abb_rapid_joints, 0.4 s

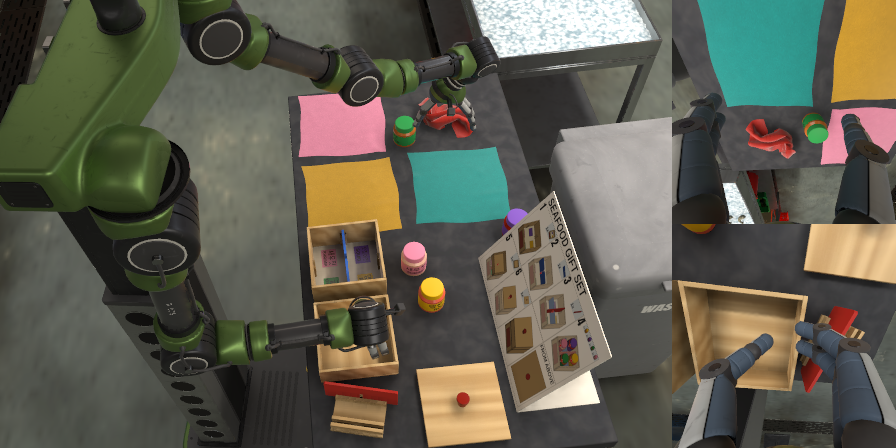R joints -13 -13 100 39 -87 77, 375 -83 134, 14 2 -99, 35 -93 3, 24, tips 0 -21 146, 12 20 147, -12 20 147. L joints 29 41 40 -20 -116 -33, 540 520 211, 0 0 -100, -100 0 0, 126, tips 0 75 145, 12 -74 147, -12 -74 147. Torso joints 843. Base. Camera 429 -766 1566, -9 57 -81, 100 7 -7
T_ROB_R: MoveAbsJ [-13.1,-12.8,100.3,38.9,-86.8,77.3], vmax, fine, tool0;
T_ROB_R: g_MoveTo 23.9;
T_ROB_R: Set_thumb [0.0,-20.6,145.7];
T_ROB_R: Set_index [11.5,20.4,146.9];
T_ROB_R: Set_middle [-11.5,20.4,146.9];
T_ROB_L: MoveAbsJ [29.4,41.1,39.7,-20.5,-115.6,-32.5], vmax, fine, tool0;
T_ROB_L: g_MoveTo 126.1;
T_ROB_L: Set_thumb [0.0,75.2,145.4];
T_ROB_L: Set_index [11.5,-74.1,146.5];
T_ROB_L: Set_middle [-11.5,-74.1,146.5];
Set_torso [842.7];
Set_base [0.0,0.0,0.0];

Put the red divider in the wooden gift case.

T_ROB_R: MoveAbsJ [-1.6,-14.8,100.5,39.9,-84.1,80.9], vmax, fine, tool0;
T_ROB_R: g_MoveTo 23.6;
T_ROB_R: Set_thumb [0.0,-20.6,144.9];
T_ROB_R: Set_index [11.5,20.7,147.1];
T_ROB_R: Set_middle [-11.5,20.5,146.8];
Set_base [0.0,0.3,0.0];
